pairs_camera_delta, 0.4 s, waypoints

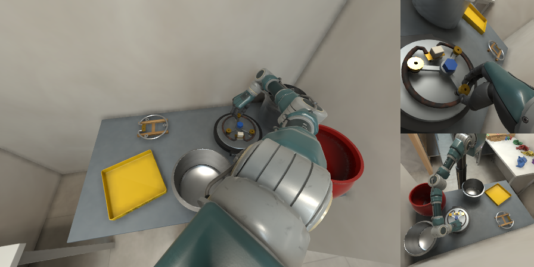R 214 -105 826, 0 55 84, -91 34 -22, 19, tips 16 30 124, 23 64 126, 6 62 125, -10 42 56, -22 41 51. Base. Head -48 56. Camera 732, 0 -56 -83

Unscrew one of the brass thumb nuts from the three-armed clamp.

position x=+1 y=-1 z=+0 rotation rx=-0.7 ry=-22.8 rz=-34.9 grip=-15 thumb thumb_x=+1 thumb_y=+19 thumb_z=-6 index index_x=-2 index_y=-13 index_z=-4 middle middle_x=-1 middle_y=-9 middle_z=-4 ring ring_x=+0 ring_y=+0 ring_z=+0 little little_x=+0 little_y=+0 little_z=+0 | base forward=+0 left=+0 turn_left=+0.0 | head pan=+0.1 tilt=+0.0
